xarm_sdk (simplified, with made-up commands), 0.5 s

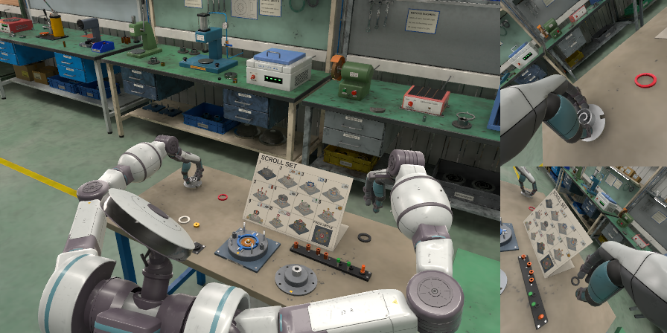R 734 -523 274, -1 0 -100, 92 39 -1, 21, tips 22 37 154, 34 79 155, 9 79 155. L 1051 313 46, 0 0 -100, -91 42 0, 34, tips 21 -30 153, 34 -85 155, 9 -85 154. Base. Camera -525 -457 1104, 83 25 -50, 29 -96 0
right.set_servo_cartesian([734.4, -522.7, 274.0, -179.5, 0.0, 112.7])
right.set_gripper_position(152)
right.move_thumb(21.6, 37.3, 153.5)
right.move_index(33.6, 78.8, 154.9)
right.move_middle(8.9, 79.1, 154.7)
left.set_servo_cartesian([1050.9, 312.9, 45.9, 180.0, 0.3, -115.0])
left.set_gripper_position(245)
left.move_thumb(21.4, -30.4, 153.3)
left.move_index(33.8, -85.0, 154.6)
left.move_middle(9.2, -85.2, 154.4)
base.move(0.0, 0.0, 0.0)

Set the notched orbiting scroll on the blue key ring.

right.set_servo_cartesian([733.4, -522.8, 274.4, -179.5, 0.0, 112.7])
right.set_gripper_position(150)
right.move_thumb(21.5, 37.5, 153.5)
right.move_index(33.7, 78.7, 154.9)
right.move_middle(8.9, 79.4, 154.7)
left.set_servo_cartesian([1011.6, 272.4, 70.7, 179.9, -0.1, -130.6])
left.set_gripper_position(132)
left.move_thumb(23.4, -51.5, 147.3)
left.move_index(32.8, -72.9, 151.6)
left.move_middle(8.1, -75.2, 150.4)
base.move(-0.1, -0.1, 0.0)
